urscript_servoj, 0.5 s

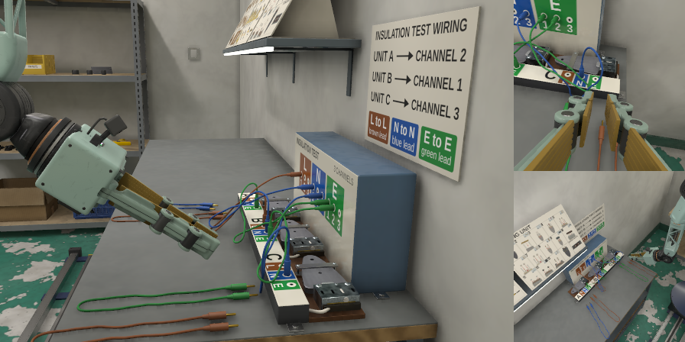R joints -49 46 139 -136 56 5, 626 395 133, 80 4 -60, 4 -100 -1, 20. Torso joints 157. Base. Camera 618 -262 404, 14 96 -24, 99 -14 1
servoj([-0.8623, 0.7942, 2.4269, -2.3707, 0.9803, 0.0821])
rq_move(225)
set_torso([0.157])
set_base([0.000, 0.000, 0.0000])

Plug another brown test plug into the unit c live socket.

servoj([-0.8487, 0.9431, 2.5049, -2.4530, 1.1339, 0.2448])
set_base([0.000, 0.000, -0.0005])
